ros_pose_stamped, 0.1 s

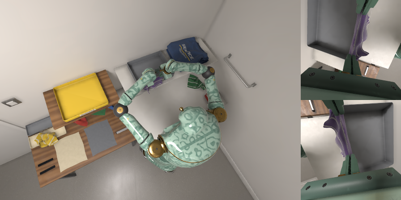R 510 -70 1282, 31 11 -94, 95 1 31, 4. L 508 57 1281, 30 -10 -95, -95 0 -30, 2. Base. Camera -13 382 2344, 32 -24 -92, -46 -89 7
right_pose: {position: {x: 0.5098, y: -0.0695, z: 1.2824}, orientation: {x: 0.687, y: 0.708, z: 0.150, w: 0.072}}
right_gripper: {position: 0.0035}
left_pose: {position: {x: 0.5078, y: 0.0573, z: 1.2809}, orientation: {x: -0.692, y: 0.703, z: -0.145, w: 0.072}}
left_gripper: {position: 0.0022}
base: {forward: 0.0000, left: 0.0000, turn_left: 0.000}

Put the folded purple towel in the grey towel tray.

right_pose: {position: {x: 0.5254, y: -0.0707, z: 1.2779}, orientation: {x: 0.686, y: 0.708, z: 0.151, w: 0.073}}
right_gripper: {position: 0.0037}
left_pose: {position: {x: 0.5234, y: 0.0561, z: 1.2764}, orientation: {x: -0.692, y: 0.703, z: -0.146, w: 0.073}}
left_gripper: {position: 0.0030}
base: {forward: 0.0000, left: 0.0001, turn_left: 0.001}
